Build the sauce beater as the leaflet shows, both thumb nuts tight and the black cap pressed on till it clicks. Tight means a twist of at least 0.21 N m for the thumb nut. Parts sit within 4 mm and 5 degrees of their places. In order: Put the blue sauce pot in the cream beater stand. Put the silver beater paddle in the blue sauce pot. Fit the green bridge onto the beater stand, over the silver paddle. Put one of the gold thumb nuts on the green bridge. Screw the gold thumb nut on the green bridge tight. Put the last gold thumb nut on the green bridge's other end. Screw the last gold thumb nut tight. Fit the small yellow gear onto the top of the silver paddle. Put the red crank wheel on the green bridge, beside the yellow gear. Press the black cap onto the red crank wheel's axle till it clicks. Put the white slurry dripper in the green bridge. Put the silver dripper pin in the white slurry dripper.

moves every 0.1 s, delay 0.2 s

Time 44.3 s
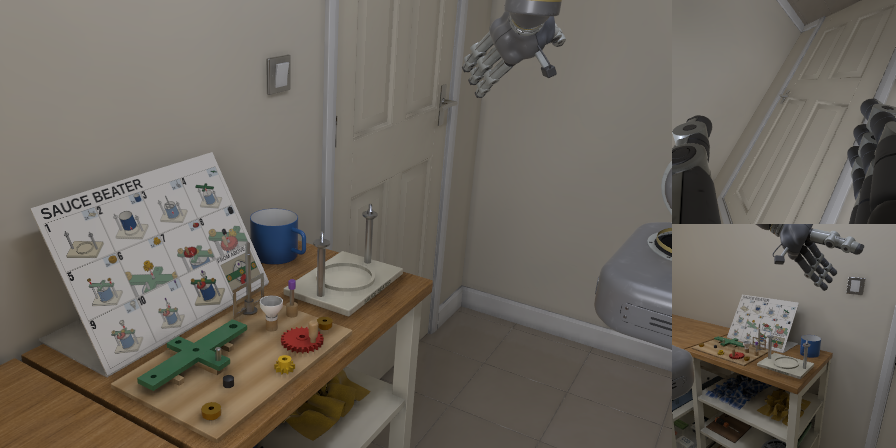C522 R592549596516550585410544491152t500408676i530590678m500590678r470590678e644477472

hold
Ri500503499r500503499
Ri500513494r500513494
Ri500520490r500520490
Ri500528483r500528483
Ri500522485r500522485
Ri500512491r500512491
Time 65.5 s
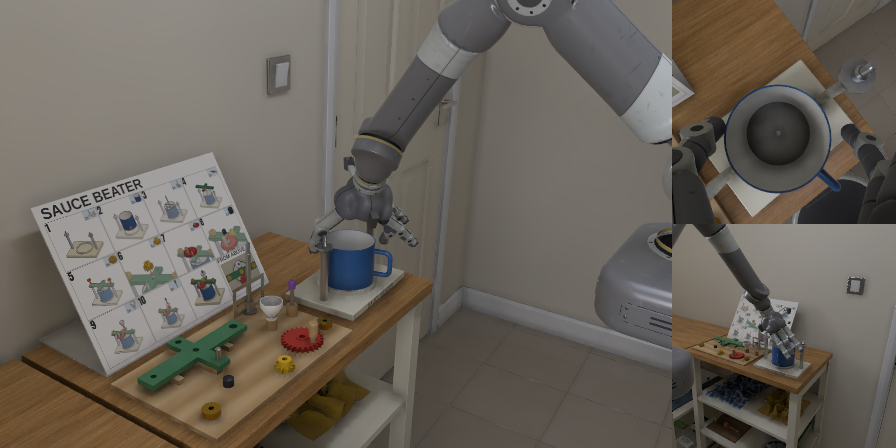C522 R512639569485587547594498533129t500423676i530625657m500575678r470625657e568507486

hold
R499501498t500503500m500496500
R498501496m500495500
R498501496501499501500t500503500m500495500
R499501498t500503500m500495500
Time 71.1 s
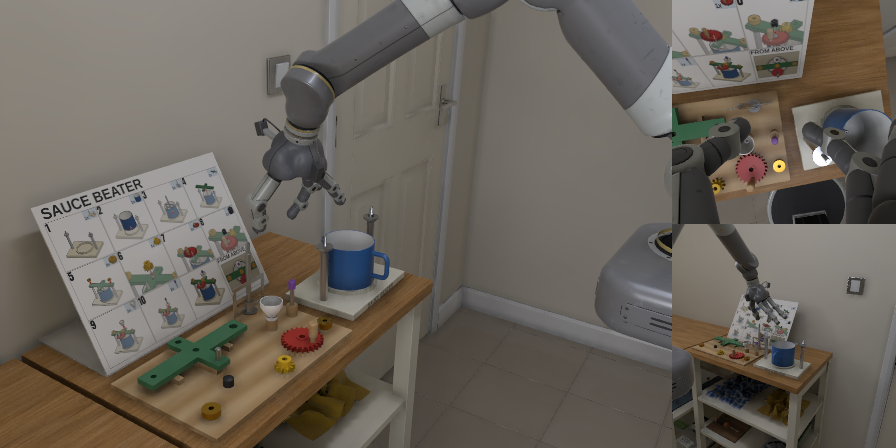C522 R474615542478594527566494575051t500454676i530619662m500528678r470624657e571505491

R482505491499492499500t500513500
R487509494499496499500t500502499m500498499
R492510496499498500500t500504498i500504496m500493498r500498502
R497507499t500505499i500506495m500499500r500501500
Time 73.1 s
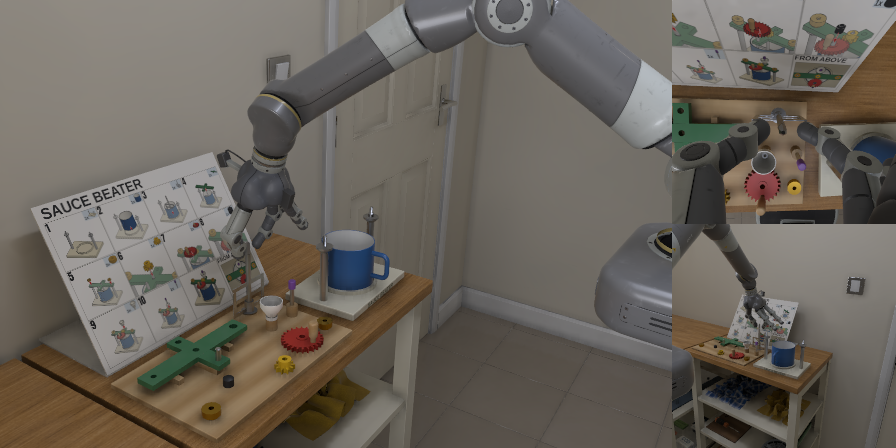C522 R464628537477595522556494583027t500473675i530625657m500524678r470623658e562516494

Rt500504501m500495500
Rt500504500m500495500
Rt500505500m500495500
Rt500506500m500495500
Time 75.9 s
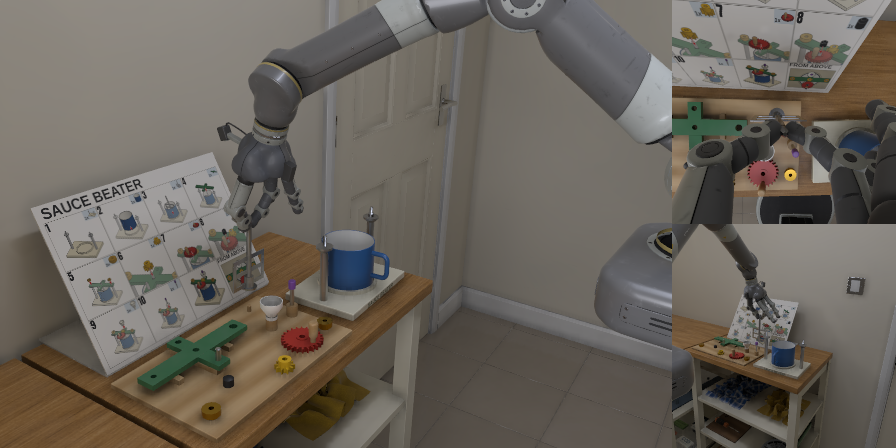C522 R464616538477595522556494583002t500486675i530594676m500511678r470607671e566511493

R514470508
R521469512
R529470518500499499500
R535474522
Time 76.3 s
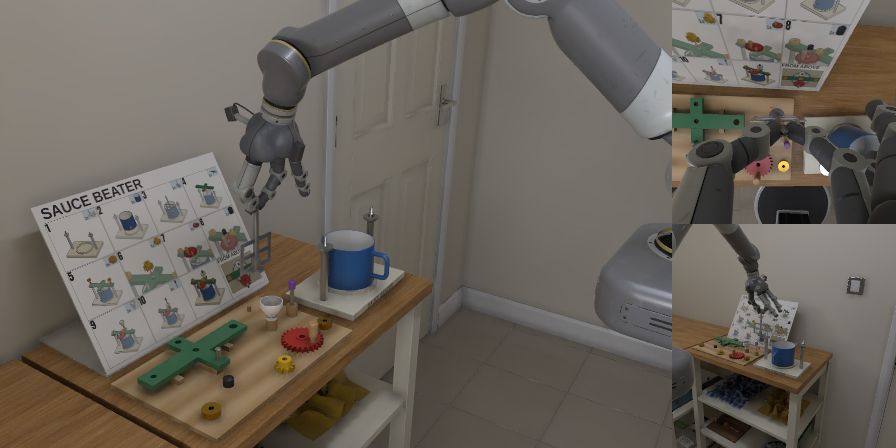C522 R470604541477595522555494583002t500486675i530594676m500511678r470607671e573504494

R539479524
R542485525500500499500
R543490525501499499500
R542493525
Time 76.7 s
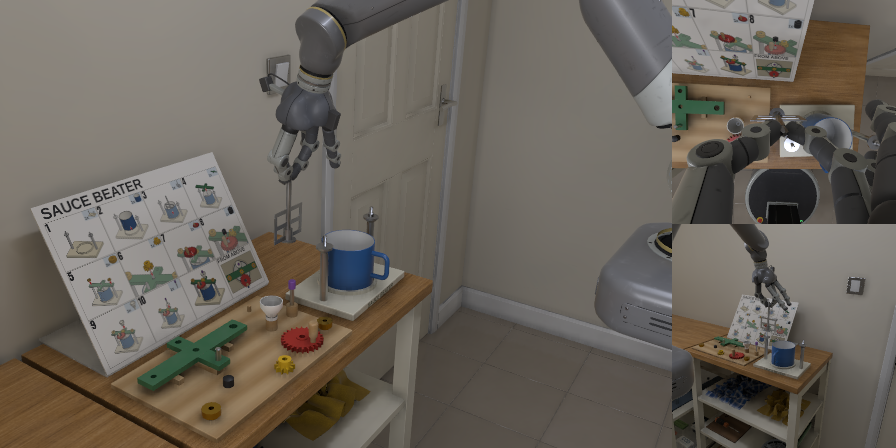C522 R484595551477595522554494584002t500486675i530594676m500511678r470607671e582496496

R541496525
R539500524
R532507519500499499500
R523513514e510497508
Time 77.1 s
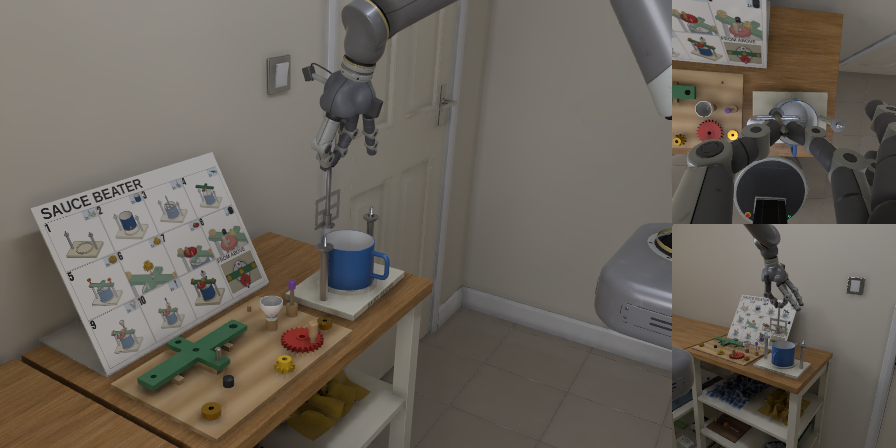C522 R505593564477595522553493584002t500486675i530594676m500511678r470607671e597488499

R512515508
R504513503
R501509499
R500503500
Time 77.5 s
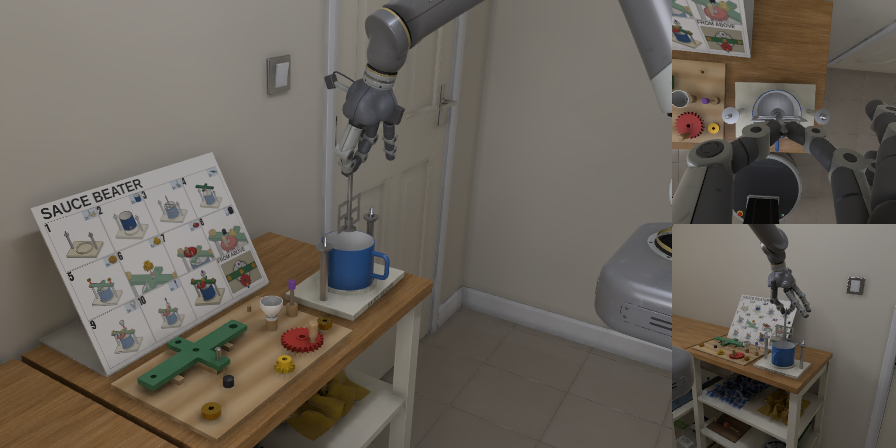C522 R511598568477595522552493585002t500486675i530594676m500511678r470607671e599488501

hold
hold
R500500500
hold
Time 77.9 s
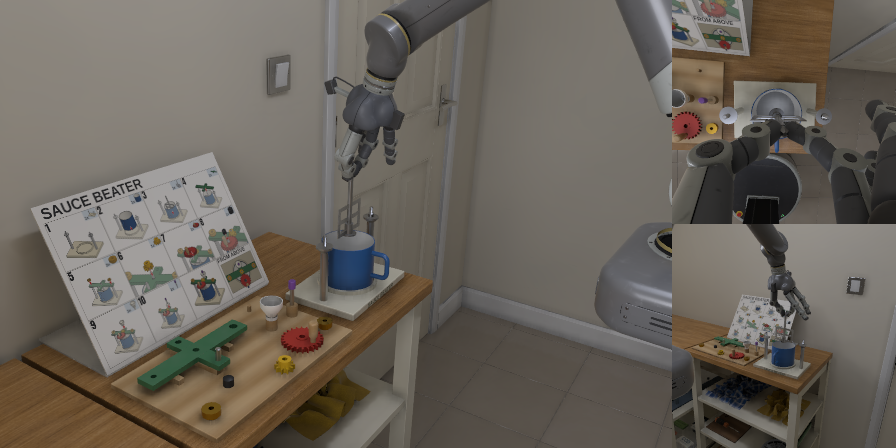C522 R511600568478595522553493585002t500486675i530594676m500511678r470607671e598488502

R500501500
R500508499
R500517499501501500500
R499526499
R500531499501500499500
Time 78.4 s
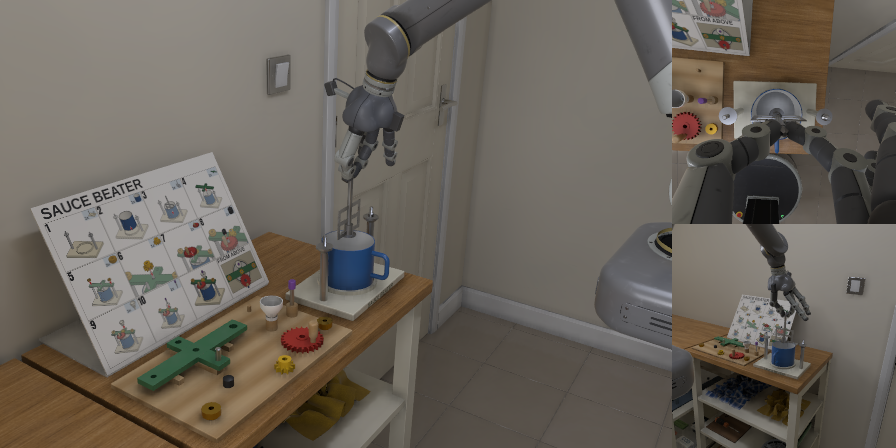C522 R511602568478595522553492585002t500486675i530594676m500511678r470607671e596489502

R500531500
R500528500
R501522500
R501516499
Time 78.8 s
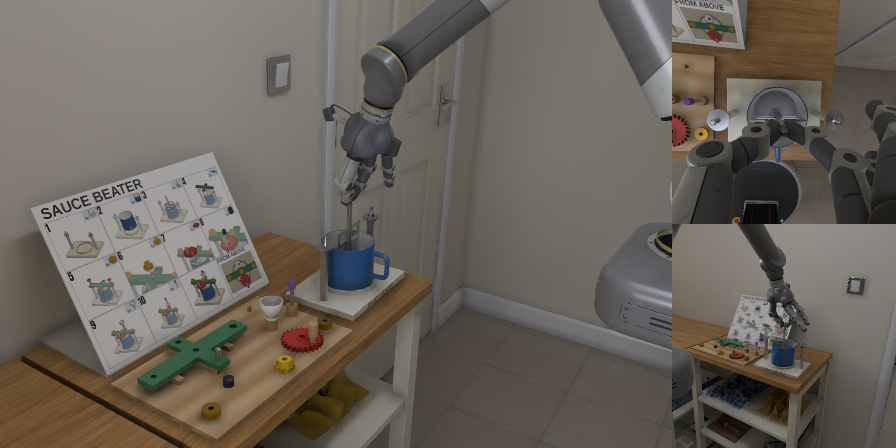C522 R511616568479595524553491584002t500486675i530594676m500511678r470607671e590493505

R500510499
R500507500
R500507500
R500507500
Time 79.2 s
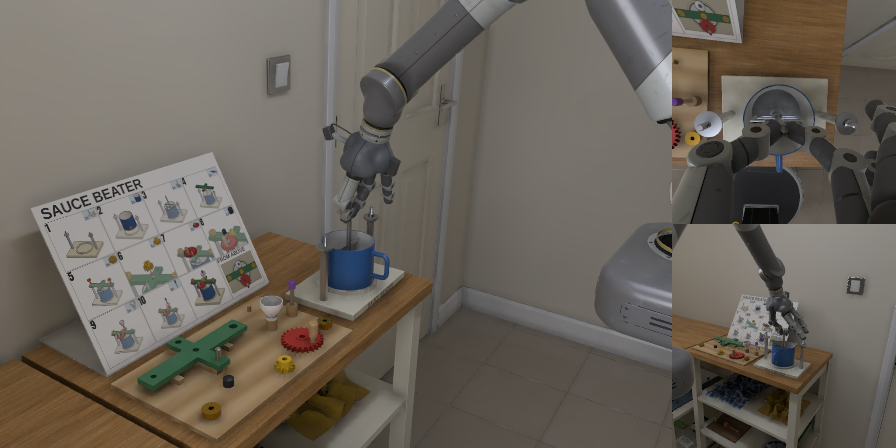C522 R511622568479595524553491584002t500486675i530594676m500511678r470607671e588495505

R500507500
R501506500
R501503500
hold
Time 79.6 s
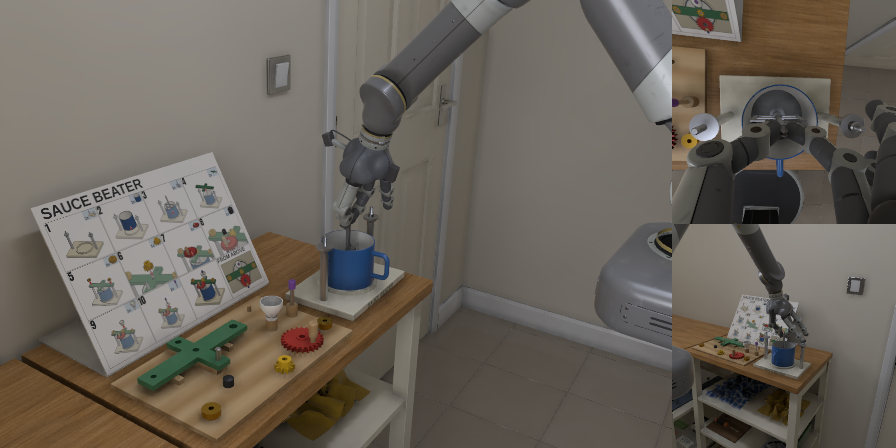C522 R511626568479595524553491584002t500486675i530594676m500511678r470607671e586497506

hold
Rt500509496m500485493
R500499500t500499500m500499500
Rt500498500m500501500
Rt500498500m500502500
Rt500497500m500503500
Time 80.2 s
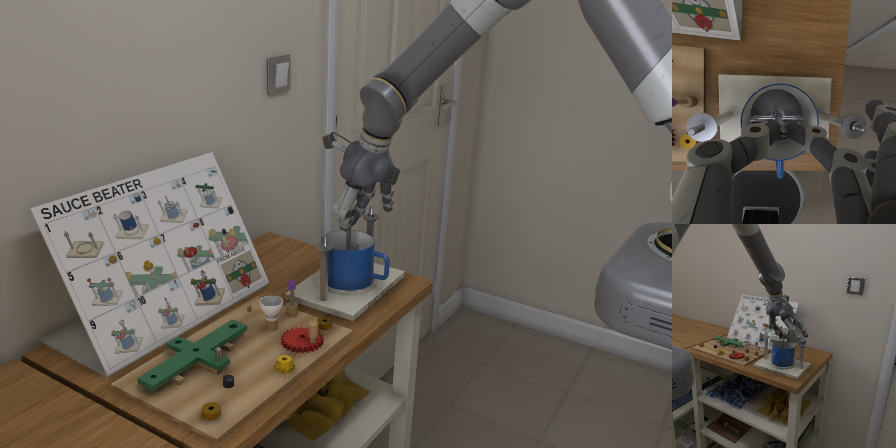C522 R511626568479595524553491584004t500484675i530594676m500512678r470607671e586497506

Rt500492500i500509496m500509500r500505497
Rt500492500i500517491m500509500r500511492
Rt500495500i500517490
Ri500516489m500503500r500506495
R500494500i500514489r500505495
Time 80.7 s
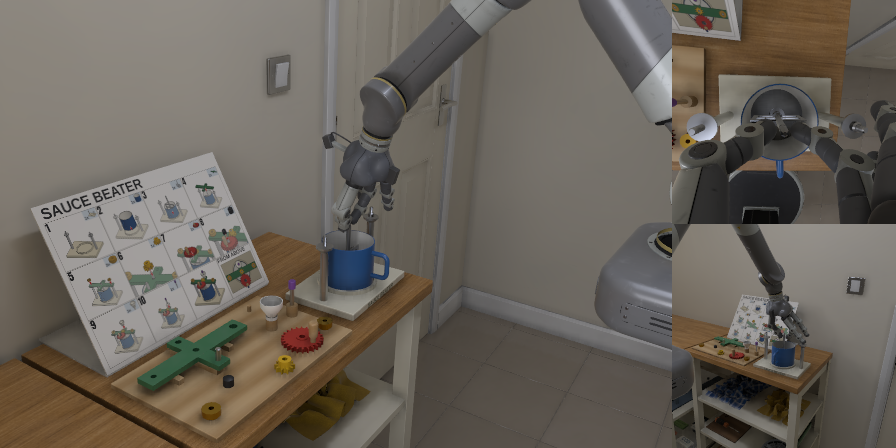C522 R511626568479595524553491584020t500477676i530606671m500520678r470613667e586497506

R500485499500501500500i500511491r500507494
R498474496500502500500i500508494r500508493
R496466492500504500500
R491470481499507500500t500491500m500508500
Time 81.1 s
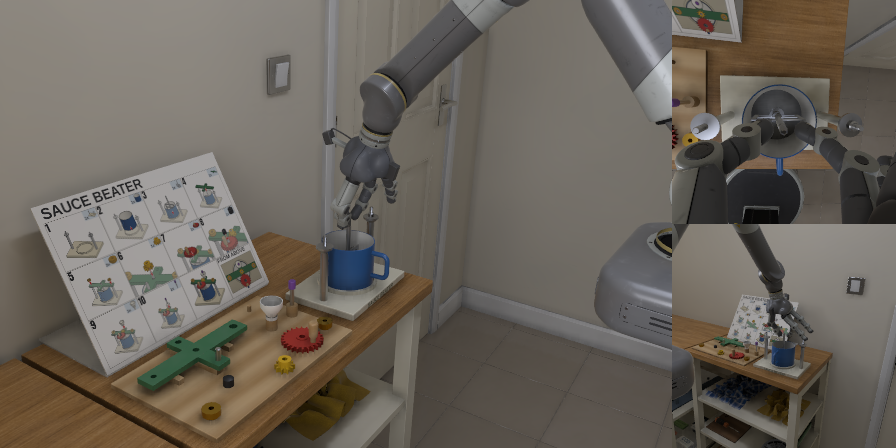C522 R511622567479595524554491584023t500476676i530622659m500522678r470621660e589494504

R484481467498511499500t500483500m500517500
R479496458498513499500t500476500m500523500
R477510456499513499500
R475519458498512499500e476512482
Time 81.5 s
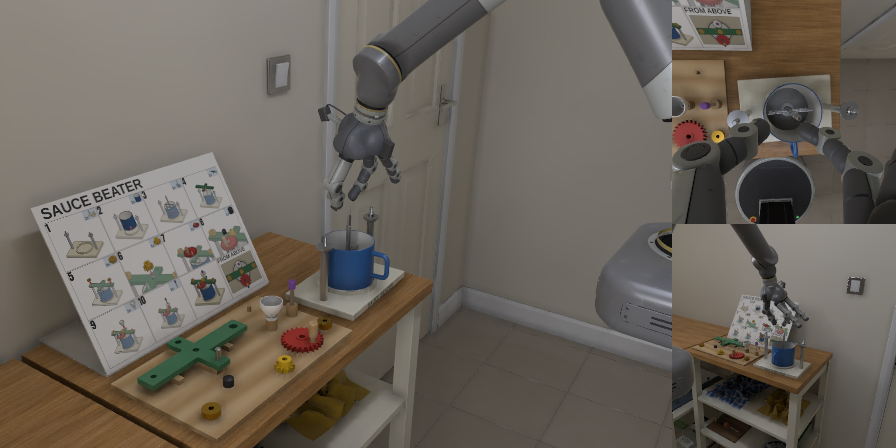C522 R506610556482595525565492576043t500466676i530625657m500533678r470624657e588492494

R472523460498512499500t500495500e473517485
R469523463498512500500
R467523464498512500500
R466522465498513500500
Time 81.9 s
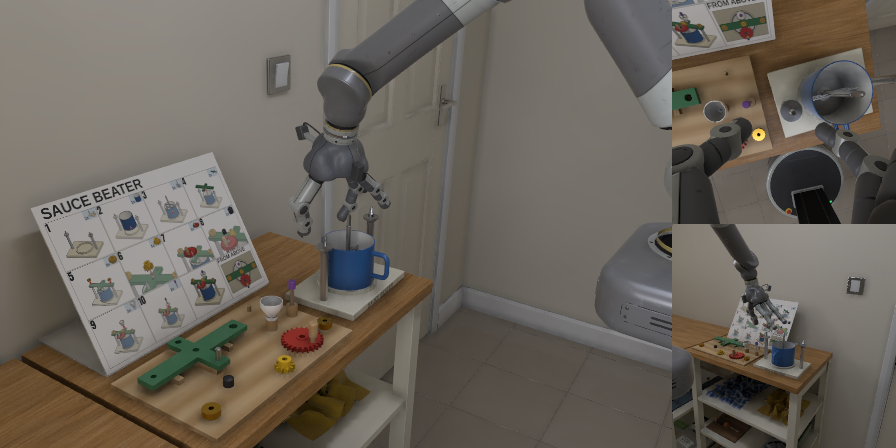C522 R495619537489596525578493562071t500452676i530625657m500546678r470624657e577499486

R465522467499513501500
R464522469499512501500
R463522469498512501500
R462522470498512501500
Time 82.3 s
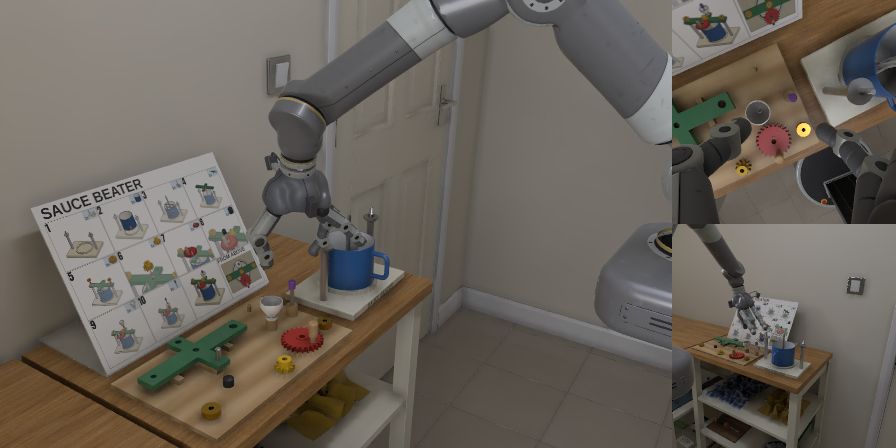C522 R480629522494597525589494545071t500452676i530625657m500546678r470624657e563512477

R462522471498512501500
R463522471498512501500
R463521472498511502500
R466519475499509502500
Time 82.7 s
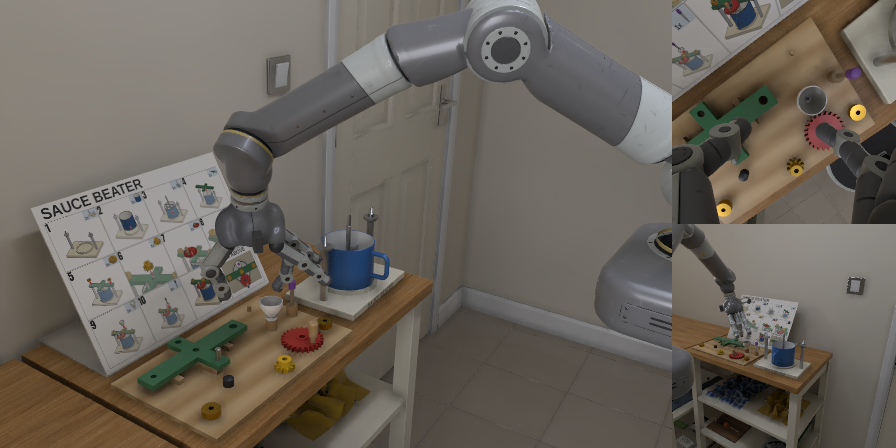C522 R464639507498597523596496527071t500452676i530625657m500546678r470624657e551532472

R471516480499506501500
R477512484499503501500
R484509489
R490505493
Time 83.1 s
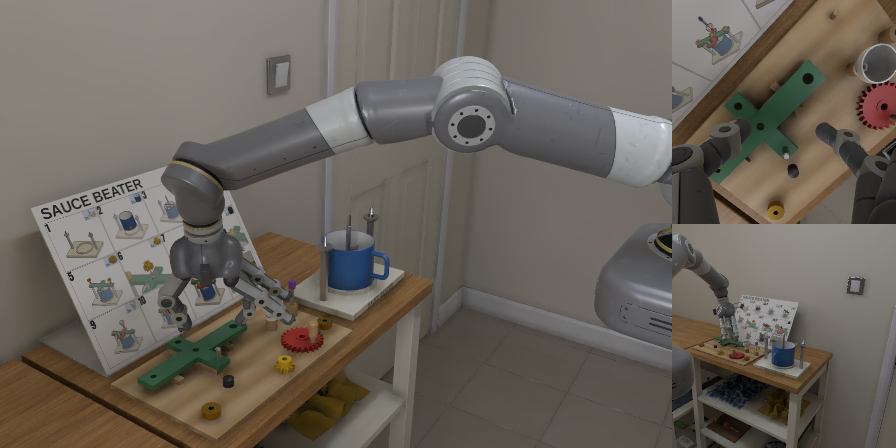C522 R450647496501598521599496514071t500452676i530625657m500546678r470624657e544554471

R495502497500500501500
R498500500
hold
hold
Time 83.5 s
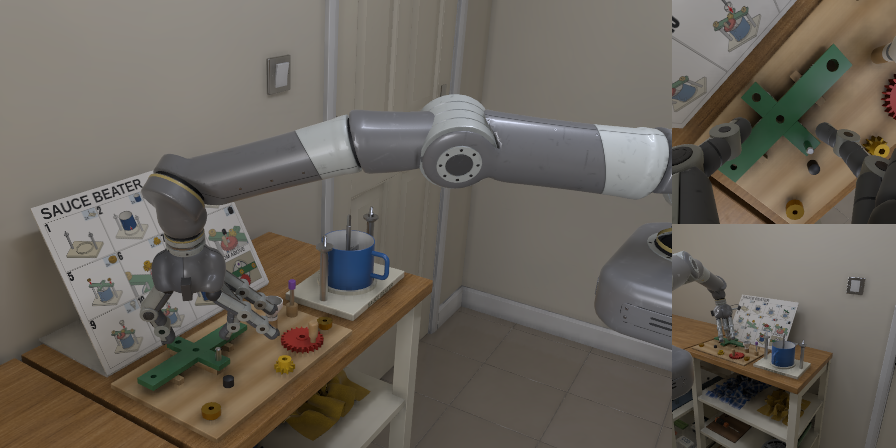C522 R447649493500598521599497514071t500452676i530625657m500546678r470624657e543559472

R499506501
R499513501
R499517502
R499515502
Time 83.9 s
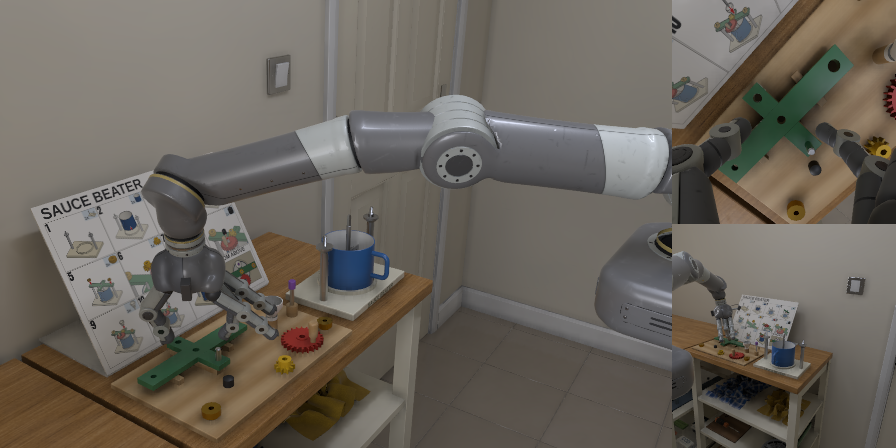C522 R446651494500598521599497514071t500452676i530625657m500546678r470624657e542562472

R500512502
R499508501t500504500m500496500
R500505500t500505500m500495500
R501503500t500505500m500495500
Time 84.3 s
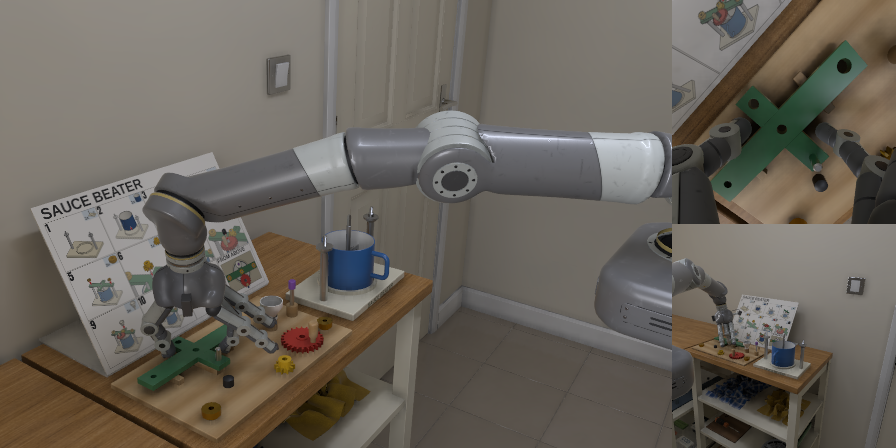C522 R446657495500598521599497514071t500452676i530625657m500546678r470624657e542566473

Rt500505500m500495500
Rt500505500m500495500
Rt500505500m500495500
Rt500505500m500495500
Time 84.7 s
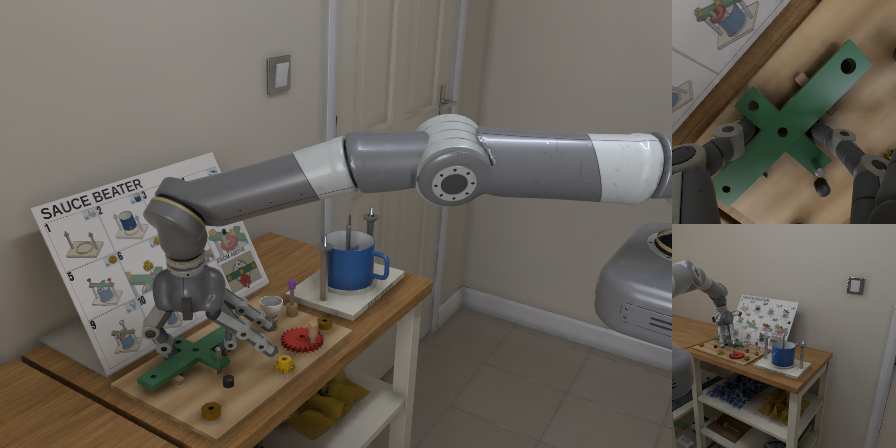C522 R446658495499598521599498514060t500457676i530625657m500540678r470624657e542566473

Rt500505500m500494500
Rt500499500m500494500
Rt500506499m500491498r500499501
R500497500t500515496i500496503m500478493r500495504
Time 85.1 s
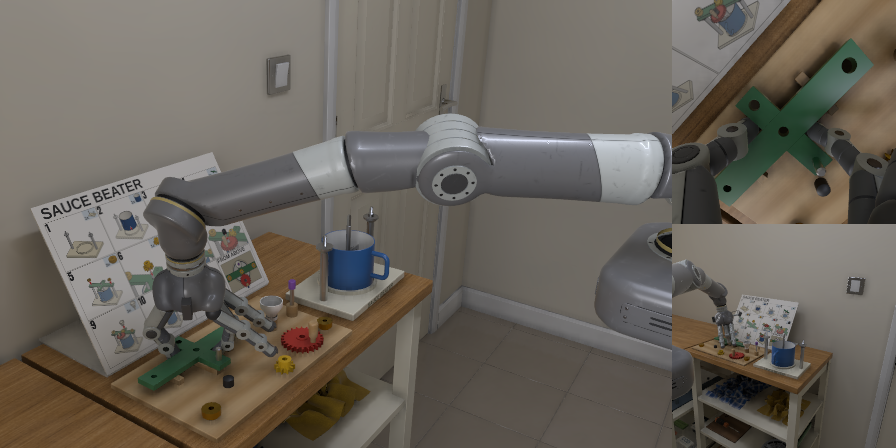C522 R446658494499598521599498514052t500460676i530625657m500535679r470624657e542566473

R500493500t500525493i500492507m500467487r500493506
R500488501t500525493m500465487r500492506
R501485500t500526493i500492506m500464487r500492506
R501482501i500492506r500492506
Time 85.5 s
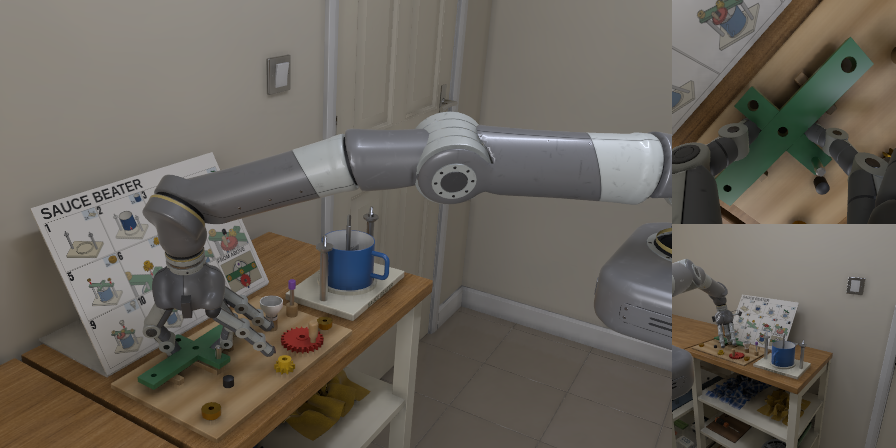C522 R446656495500598521599497514048t500462675i530619662m500533678r470618662e542564473

R502481502i500492506r500492505
R502487502i500492505m500464486r500492505
Rt500524493m500463486r500492505
Ri500497502r500492505
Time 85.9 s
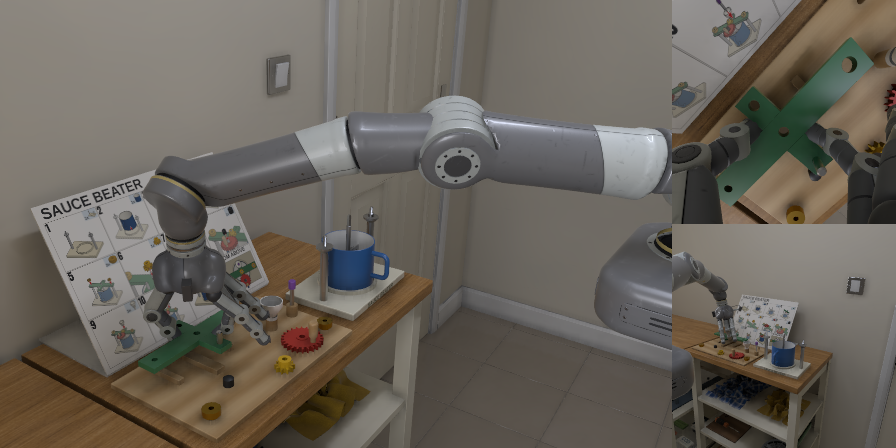C522 R446649495499598521599498514047t500463675i530610669m500533678r470608669e543559472

Ri500495503r500492504
R501497501r500491504
R504487504i500498501r500493503
R508477508i500499500
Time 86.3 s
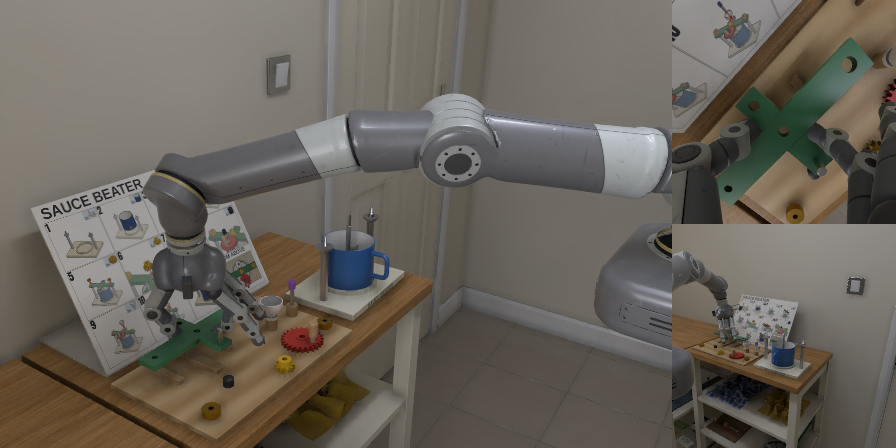C522 R447649495500598521599497514047t500463675i530603673m500533678r470599674e543559472

R515469514i500499500
R521467521i500497501
R526468528i500496502e516452508
R531471532500499499500i500496502
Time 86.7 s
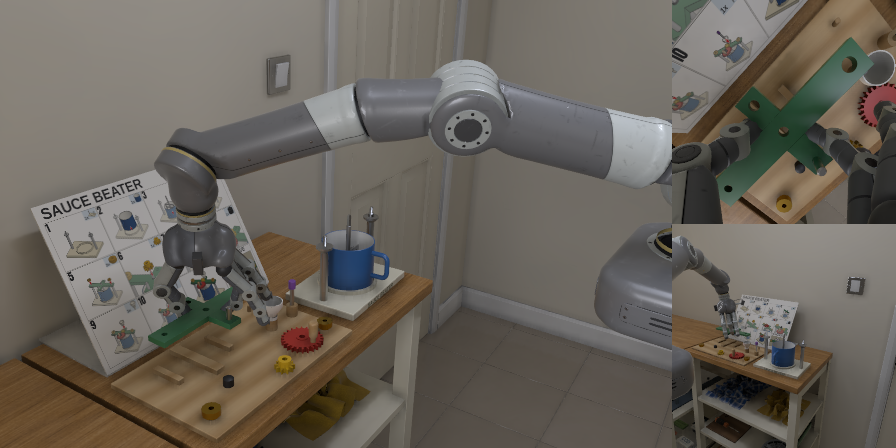C522 R452637502499598521599498514047t500463675i530601674m500533678r470595676e547542472

R533474534i500496502
R534477536
R534480537
R535483537500499499500
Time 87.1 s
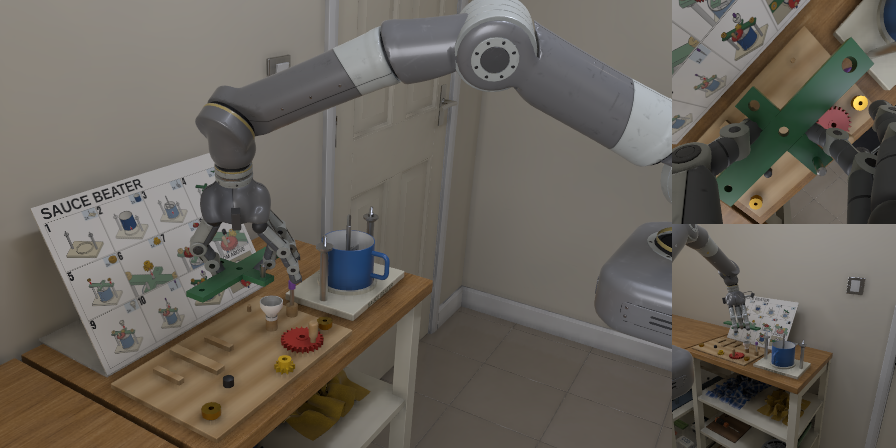C522 R466626517499598521599498515047t500463675i530597676m500533678r470595676e556523477

R536484537
R536485537
R536486538
R536487538500499499500
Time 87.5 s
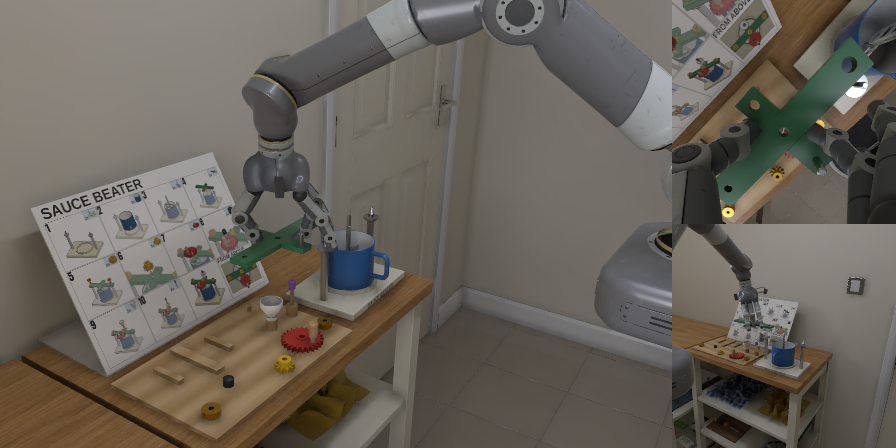C522 R479620532499598521599498516047t500463675i530596676m500533678r470595676e562513482

R536488538
R536489538e520485519
R535492537500500500500e518488519
R534495536
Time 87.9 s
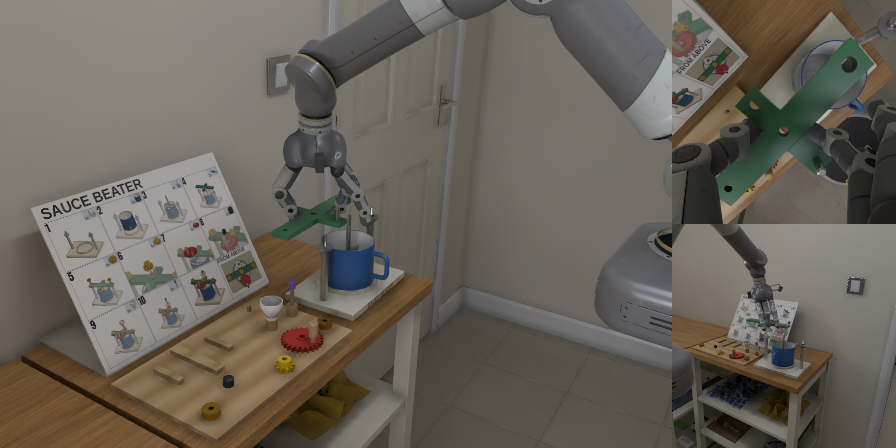C522 R495615550499598521598497518047t500463675i530596676m500533678r470595676e571505489

R529500531
R523506524500500499500
R513510514
R505512506
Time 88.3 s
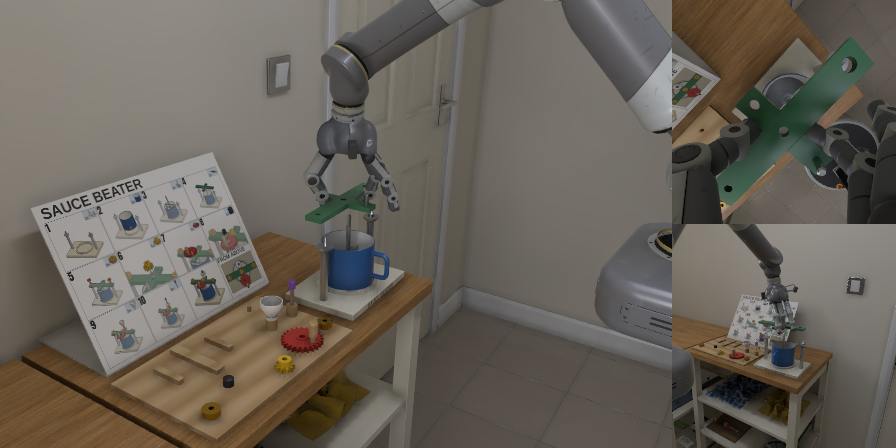C522 R509615566499598520598497518047t500463675i530596676m500533678r470595676e578500497

R501508501
R501503499
hold
hold
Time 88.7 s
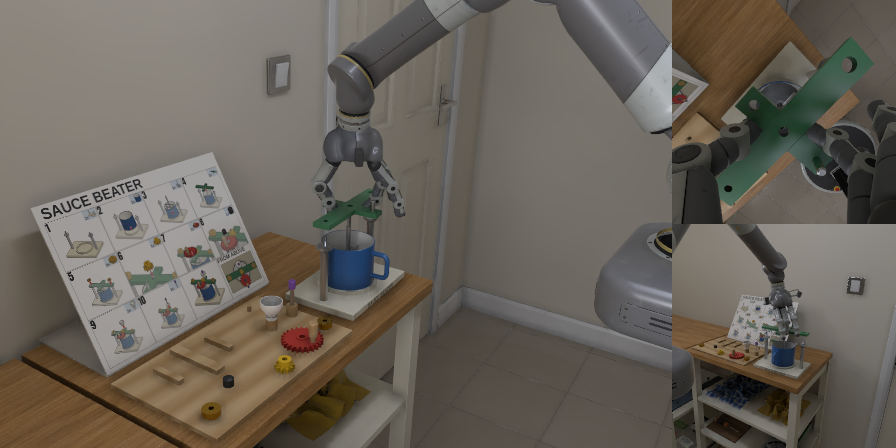C522 R511619568500598521598497518047t500463675i530596676m500533678r470595676e577501499

hold
R499502500499500501500
R499504500499501501500
R500505500
R500506499
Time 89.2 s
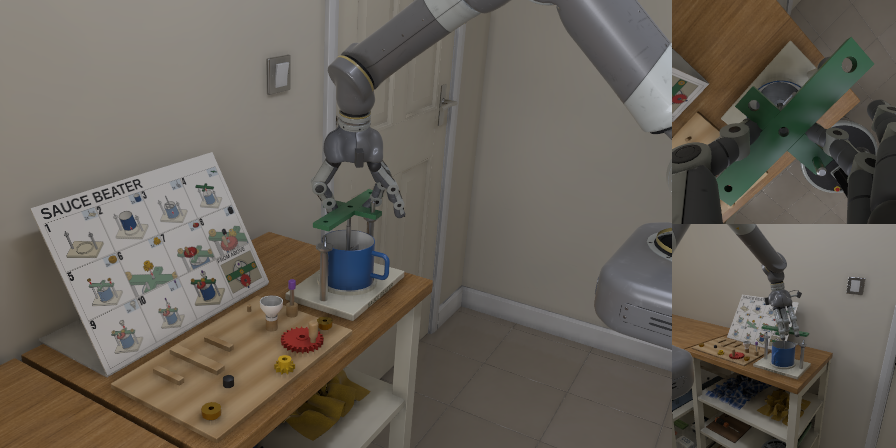C522 R511619568499598520598497518047t500463675i530596676m500533678r470595676e576502499

R500506499
R500506500
R500506501
R500506500
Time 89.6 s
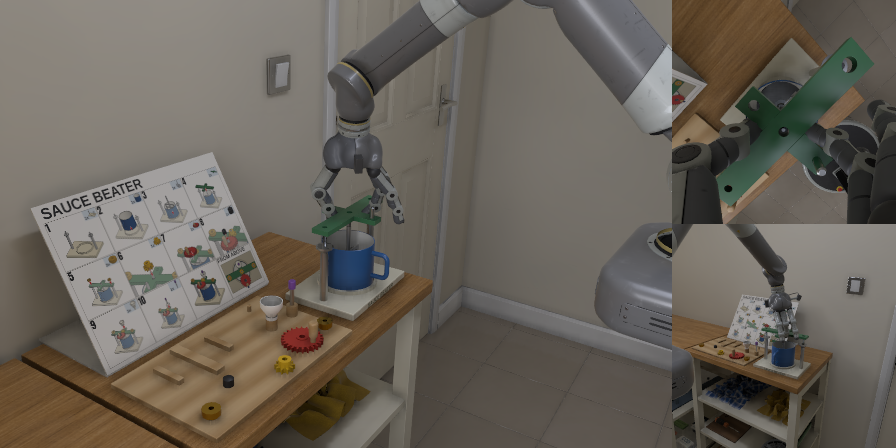C522 R510623568499598520599497517047t500463675i530596676m500533678r470595676e575503500

R500506499
R500506499
R500505500
R500505500
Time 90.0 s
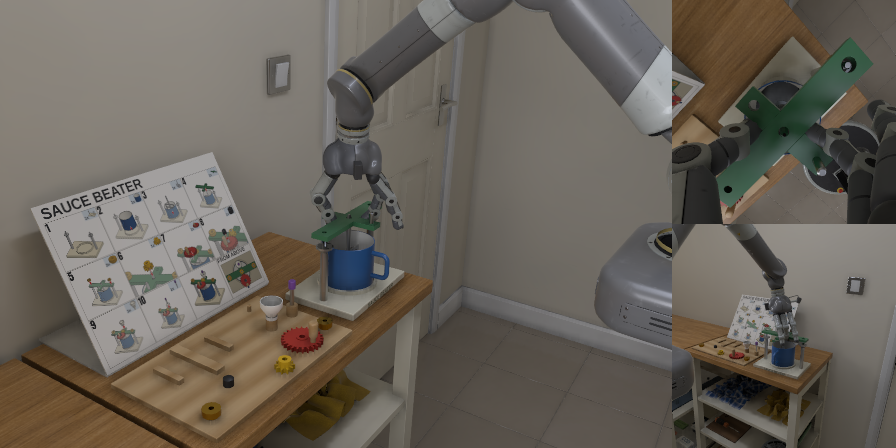C522 R510626568499598520599497517047t500463675i530596676m500533678r470595676e574504500

R501504500
R501503500
R501503500
R501503500
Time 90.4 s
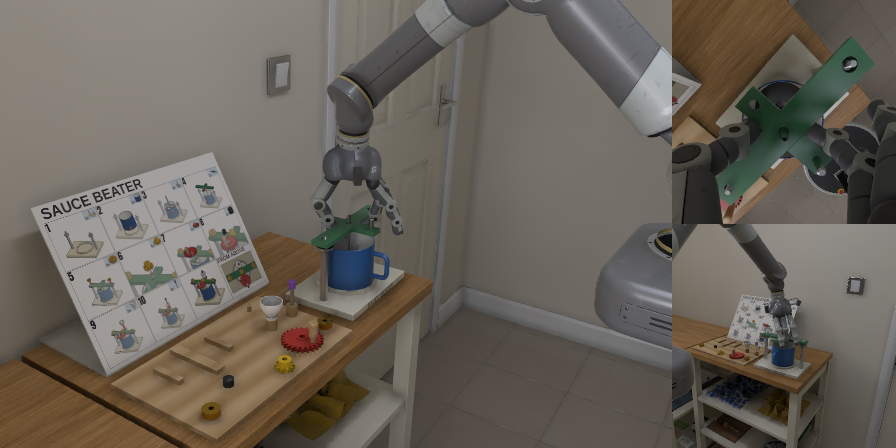C522 R510628568499598520598497517047t500463675i530596676m500533678r470595676e573505500

hold
hold
Rt500518495i500499500m500472491
Rt500506499m500490498
